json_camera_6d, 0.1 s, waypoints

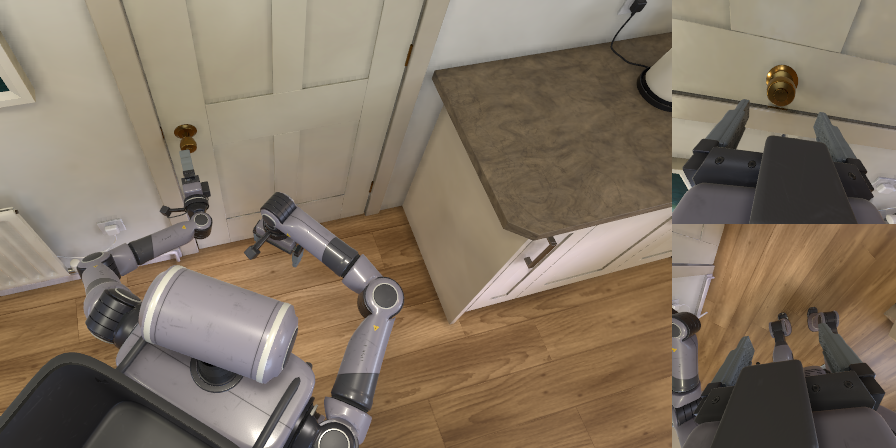R -143 67 1339, -9 46 88, 87 46 -15, 94. L -437 -175 1586, -29 -86 42, -10 46 88, 94. Camera 2166, 9 -46 -88
{"right": {"position": [-0.143, 0.067, 1.339], "rotation": [0.477, -0.756, 0.448, 0.874, 0.461, -0.152], "gripper": 0.094}, "left": {"position": [-0.437, -0.175, 1.586], "rotation": [0.953, -0.210, 0.220, -0.102, 0.462, 0.881], "gripper": 0.094}}

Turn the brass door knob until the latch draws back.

{"right": {"position": [-0.143, 0.067, 1.339], "rotation": [0.477, -0.756, 0.448, 0.874, 0.461, -0.152], "gripper": 0.094}, "left": {"position": [-0.436, -0.183, 1.588], "rotation": [0.954, -0.195, 0.227, -0.114, 0.465, 0.878], "gripper": 0.094}}
